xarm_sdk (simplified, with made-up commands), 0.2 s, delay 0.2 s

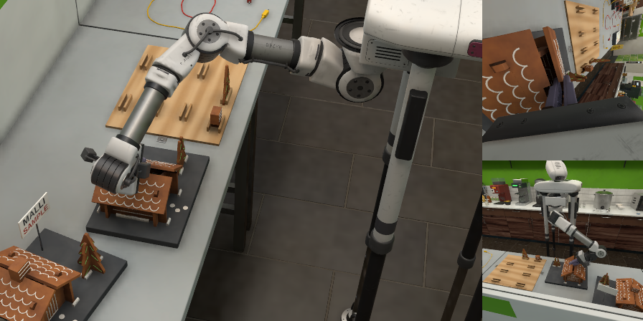R 693 229 116, 2 -79 -61, 2 -61 79, 6. Base. Camera 194 1469 1383, 15 -71 -69, -97 -23 3
arm.set_servo_cartesian([693.3, 229.2, 116.0, 127.5, 0.0, 1.5])
arm.set_gripper_position(48)
base.move(0.0, 0.0, 0.0)

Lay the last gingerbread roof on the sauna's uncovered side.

arm.set_servo_cartesian([693.7, 230.0, 114.0, 127.5, 0.0, 1.6])
arm.set_gripper_position(94)
base.move(0.0, -0.2, 0.0)
